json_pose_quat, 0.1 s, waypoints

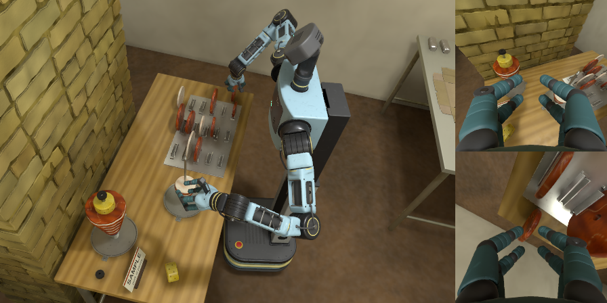R 233 -483 148, -6 -39 -92, 92 34 -20, 21, tips 19 -19 131, 19 19 131, -19 19 131, -19 -19 131. L 451 386 441, 72 -49 -48, -57 -83 0, 26, tips 19 21 131, 19 -21 131, -19 -21 131, -19 21 131. Base. Camera 421 1056 1531, -8 -61 -78, -99 0 10
{"right": {"position": [0.233, -0.483, 0.148], "rotation": [0.085, 0.546, 0.814, -0.182], "gripper": 0.021, "thumb": [0.019, -0.019, 0.131], "index": [0.019, 0.019, 0.131], "middle": [-0.019, 0.019, 0.131], "ring": [-0.019, -0.019, 0.131]}, "left": {"position": [0.451, 0.386, 0.441], "rotation": [0.149, 0.822, -0.255, 0.487], "gripper": 0.026, "thumb": [0.019, 0.021, 0.131], "index": [0.019, -0.021, 0.131], "middle": [-0.019, -0.021, 0.131], "ring": [-0.019, 0.021, 0.131]}, "base": [0.000, 0.000, 0.000]}

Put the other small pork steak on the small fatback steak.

{"right": {"position": [0.231, -0.470, 0.154], "rotation": [0.026, 0.317, 0.934, -0.160], "gripper": 0.022, "thumb": [0.019, -0.020, 0.131], "middle": [-0.019, 0.018, 0.131], "ring": [-0.019, -0.018, 0.131]}, "left": {"rotation": [0.142, 0.821, -0.258, 0.489]}, "base": [0.000, 0.000, 0.001]}
